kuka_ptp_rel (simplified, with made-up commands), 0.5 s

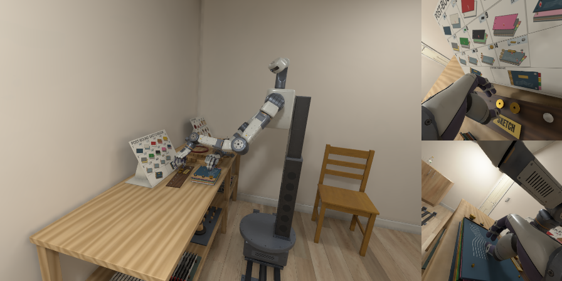R joints 40 -8 -89 50 1 16 40, 431 312 50, 13 66 -74, 14 73 67, 9, tips 16 37 122, 24 61 125, 7 61 125, -10 40 66, -21 39 59. L joints 28 23 -20 71 -3 -74 62, 632 371 54, 0 0 -100, -66 -75 0, 34, tips 15 -23 124, 24 -71 126, 7 -71 125, -10 -40 66, -22 -39 59. Torso joints 799. Base. Camera 41 1583 590, 29 -93 -25, -95 -31 5

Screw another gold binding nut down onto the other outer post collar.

R: GRIP(42.5)
L: PTP_REL {A1 -0.25, A2 -1.37, A3 -0.48, A4 -5.92, A5 -1.54, A6 5.58, A7 1.52}
L: GRIP(23.3)
L: SET_thumb({thumb_x -0.1, thumb_y -5.2, thumb_z 0.0})
L: SET_index({index_x 0.0, index_y 5.2, index_z 0.0})
L: SET_middle({middle_x 0.0, middle_y 5.1, middle_z 0.0})
